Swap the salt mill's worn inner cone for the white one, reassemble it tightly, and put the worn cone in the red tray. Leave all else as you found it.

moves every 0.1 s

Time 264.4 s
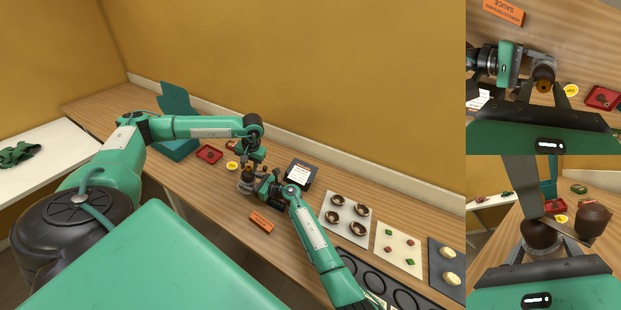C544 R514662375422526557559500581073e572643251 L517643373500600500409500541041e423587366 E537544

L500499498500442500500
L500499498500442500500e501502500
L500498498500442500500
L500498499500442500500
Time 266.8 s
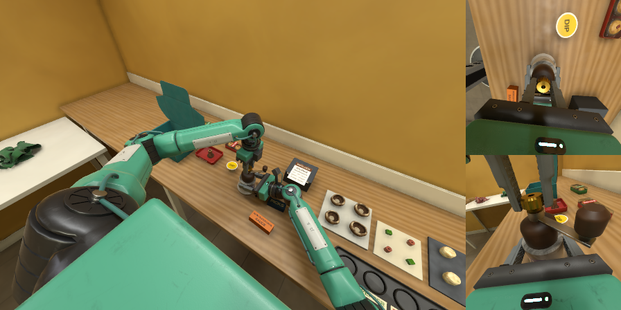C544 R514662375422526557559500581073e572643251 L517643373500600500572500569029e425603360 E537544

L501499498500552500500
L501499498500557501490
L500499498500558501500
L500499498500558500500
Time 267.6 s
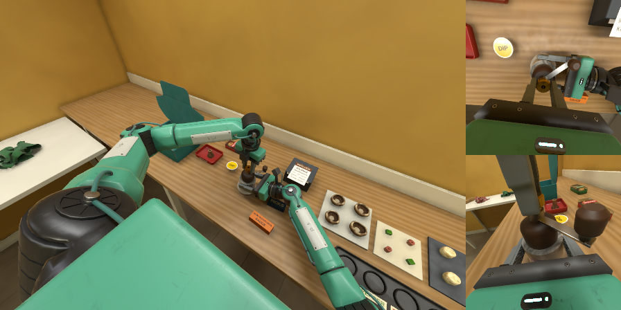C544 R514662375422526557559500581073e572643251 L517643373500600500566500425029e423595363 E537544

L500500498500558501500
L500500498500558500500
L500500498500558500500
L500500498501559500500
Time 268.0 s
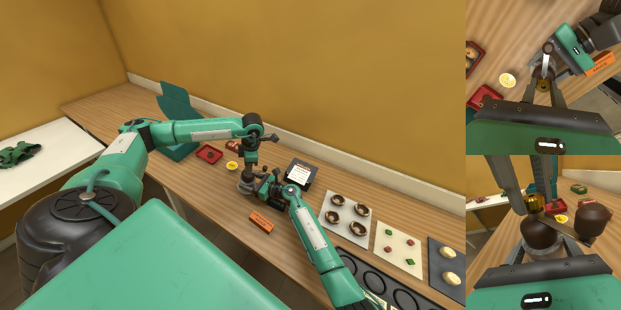C544 R514662375422526557559500581073e572643251 L517643373500600499489499401029e423592364 E537544

L500500498501558500500
L500500498501558500500
L500500498500558500500
L500500498500558500500
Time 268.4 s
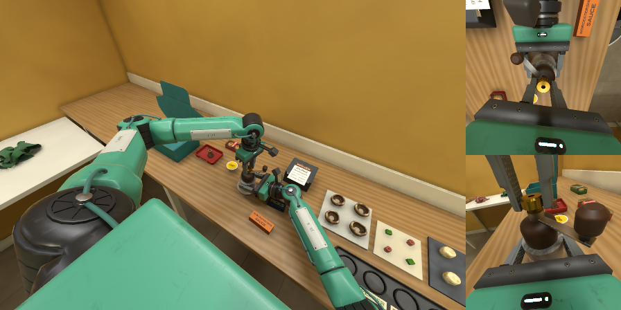C544 R514662375422526557559500581073e572643251 L517643373500600500419500441029e423589365 E537544

L500500498500558500500
L500500498501558500500
L500500498501558500500
L501500498500558500500
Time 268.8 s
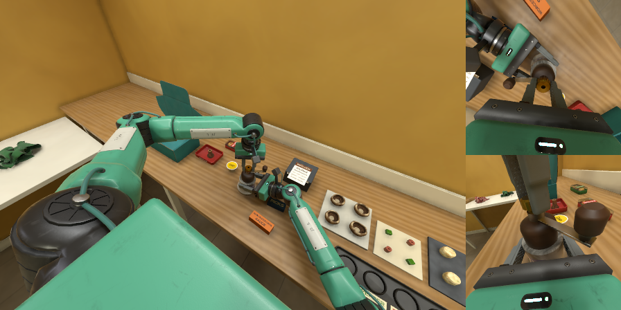C544 R514662375422526557559500581073e572643251 L517643373500600500402500520029e423587366 E537544

L501500498500558500500
L500500497500559500500
L500500497500555500500e501493502
L500500497500535500500
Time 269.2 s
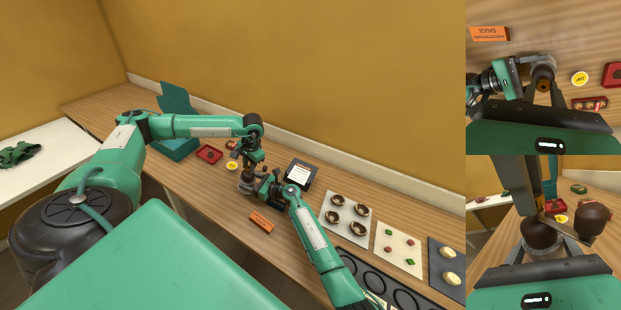C544 R514662375422526557559500581073e572643251 L517643373500600500448500585029e423585366 E537544

L500500497500514500500
hold
hold
L500500498500476500512
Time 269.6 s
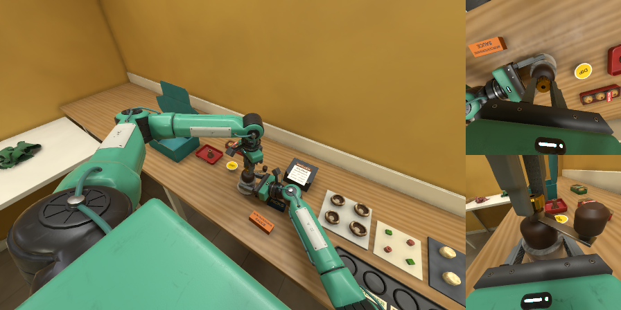C544 R514662375422526557559500581073e572643251 L517643373500600500459500591029e423584367 E537544

L500500498500453500500
L501500498500442500500
L501498498500442499500
L500498498500442499500
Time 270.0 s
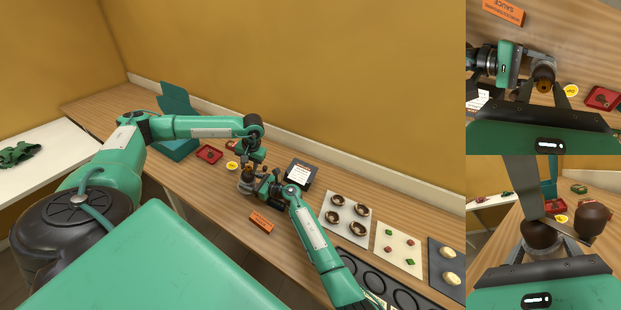C544 R514662375422526557559500581073e572643251 L517644372500600500409500540041e423586366 E537544

L500498498500442500500
L500499498500442500500
L501498499500442500500
L500498498500442500500
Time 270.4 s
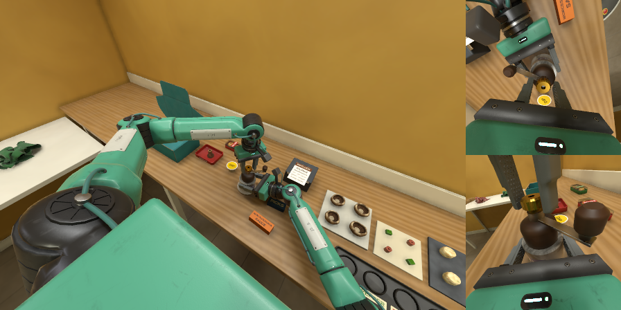C544 R514662375422526557559500581073e572643251 L517644373500600500409500459041e423589365 E537544

L500499498500442500500
L500499498501442500500e501504499
L500499498501442500500
L500498498501442500500
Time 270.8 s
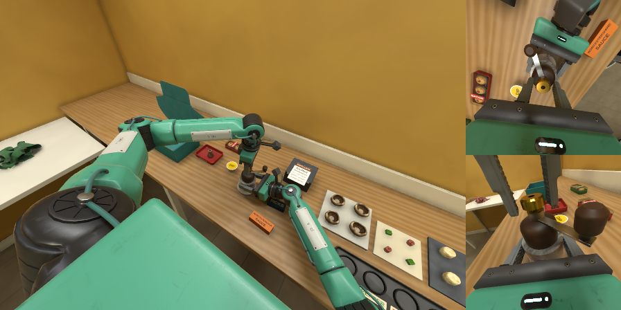C544 R514663375422526557559500581073e572643251 L517644372500600500469500405041e423591365 E537544

L500499498500442499500
L500498499500442499500
L500499499500442500500
L500498498500442500500
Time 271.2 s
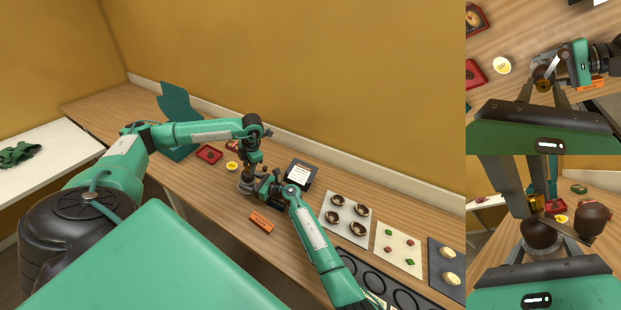C544 R514662375422526557559500581073e572643251 L517644373500600500549500413041e424595363 E537544

L500499498500442500500
L500498498501442500500
L500499498501442500500
L500499498500442500500
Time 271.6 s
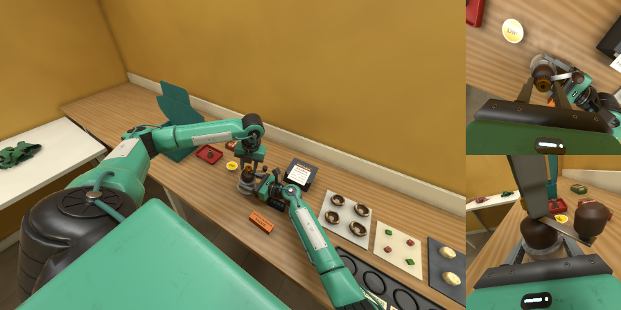C544 R514662375422526557559500581073e572643251 L517644372500600500598500478041e424598362 E537544

L500499498500442499500e502507498
L501498499500442499500
L500498498500444500500
L500499498500452500500
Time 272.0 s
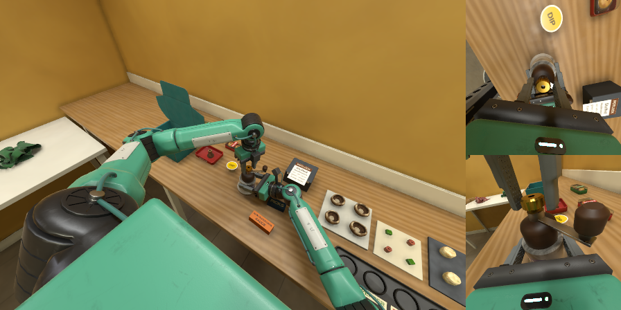C544 R514662375422526557559500581073e572643251 L517643373500600500582500557041e424601361 E537544

L500499498500466500480
L500499498500492500500
L500498498500519501500
L500498498501539501500
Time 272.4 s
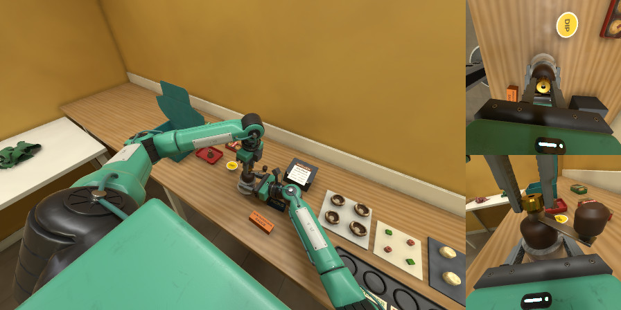C544 R514662375422525557559500581073e572643251 L517644372500600499572500569029e425603361 E537544

L500498498501548500500
L500498498500552500500
L500499499500553501500
L500499498500553501500
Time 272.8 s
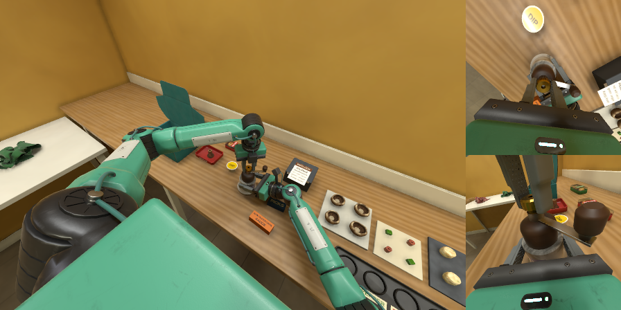C544 R514662375422526557559500581073e572643251 L517644372500600500600500505029e424599362 E537544

L500499498500552500500
L500499498500552500500
L500499498500553501500
L500499498501553501500
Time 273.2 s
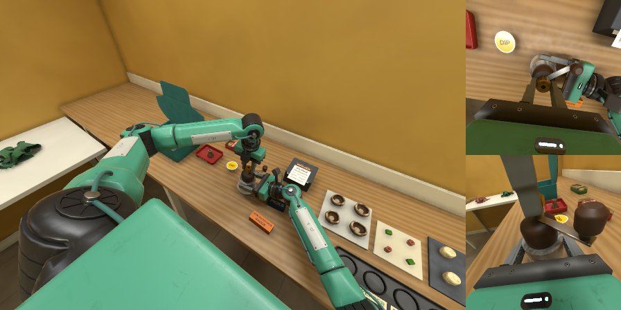C544 R514662375422526557559500581073e572643251 L517644373500600500576500435029e424596363 E537544

L500499498501553500500
L500499498500553500500
L501499498500553501500
L501499498500553501500
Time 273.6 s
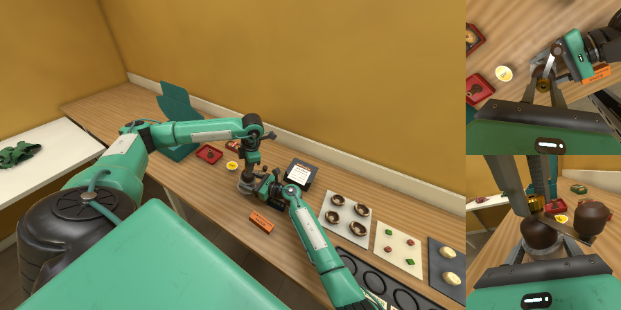C544 R514662375422525557559500581073e572643251 L517644373500600499510499401029e423593364 E537544

L500499498501553500500
L500499498500553500500
L500499498500552500500
L501499498500552500500
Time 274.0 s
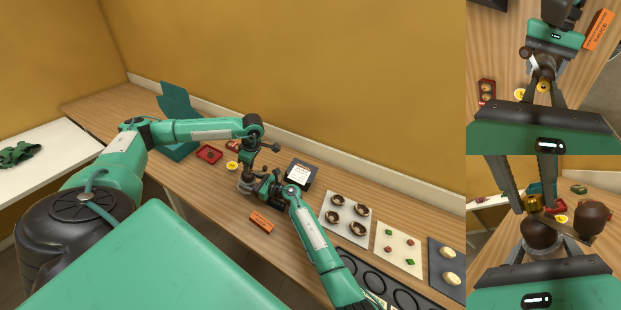C544 R514662375422525557559500581073e572643251 L517644373500600500439499421029e423591365 E537544

L500499498500553500500
L500499498500553500500
L500499498500552500500e500493502
L501499498500547500500
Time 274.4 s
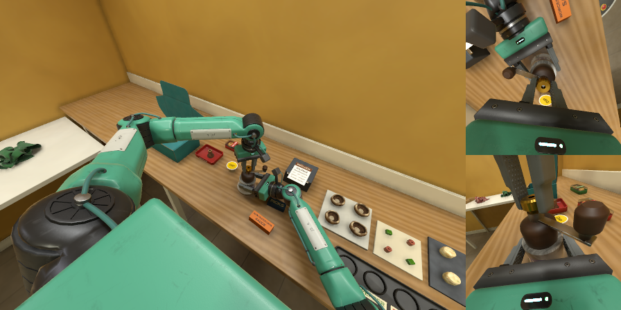C544 R514662375422526557559500581073e572643251 L517644373500600500401500484029e423588366 E537544

L501499498500540500500
L501499498500531500500
L500499497500524500500
L500499497500519499500
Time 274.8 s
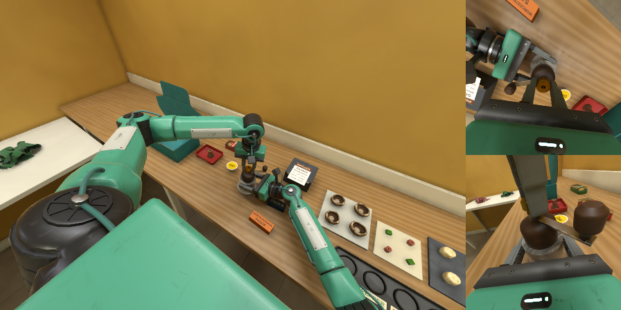C544 R514662375422526557559500581073e572643251 L517644373499600500405500531029e423587366 E537544

L500499497500516499500
L500499498500513500500
L501499498500510500500
L501499498500506500500
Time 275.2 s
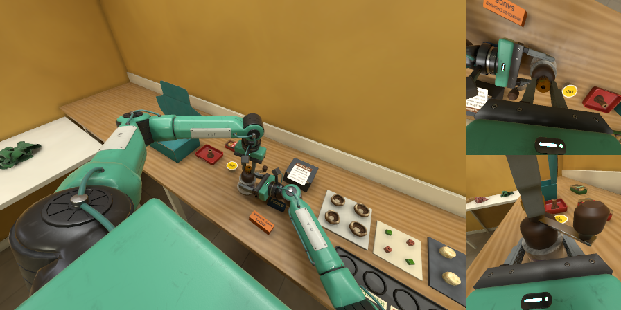C544 R514662375422526557559500581073e572643251 L517644373500600500413500549029e423586366 E537544

hold
hold
L500499498500505499500
L500499498500510500500
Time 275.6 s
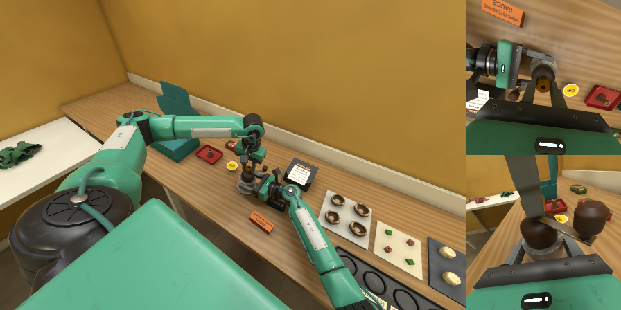C544 R514662375422526557559500580073e572643251 L517644373500600500415500552029e423586366 E537544

L500499498500512500500
L500499497500511500500
L500499497500510500500
L500499498500508500500
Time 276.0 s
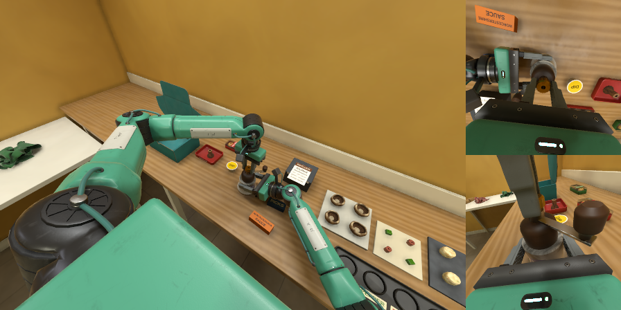C544 R514662375422526558560500580073e572643251 L517644373500600500424500565029e423586366 E537544

hold
hold
hold
L501499498500513500500
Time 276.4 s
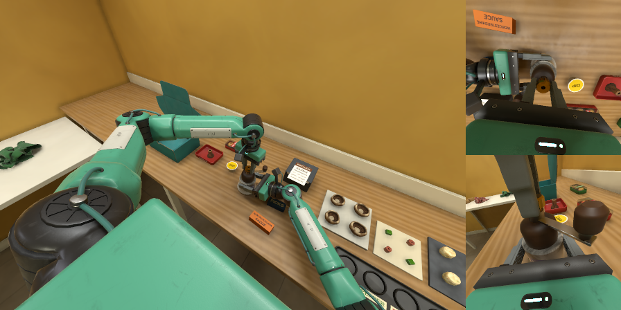C544 R514662375422526558560500580073e572643251 L517644373500600500426500567029e423586366 E537544

L501499498500525500500
L501499498500528500500
L500499498500525500500
L500499497500521500490
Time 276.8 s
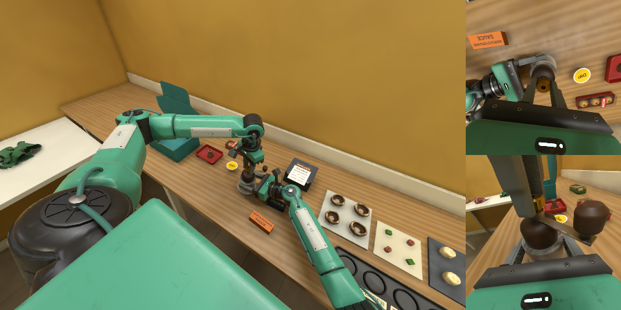C544 R514662375423526558560500580073e572643251 L517644373499600500453500588029e423585366 E537544

L500499497500516500500
L501499498500510499500
L501499498
hold
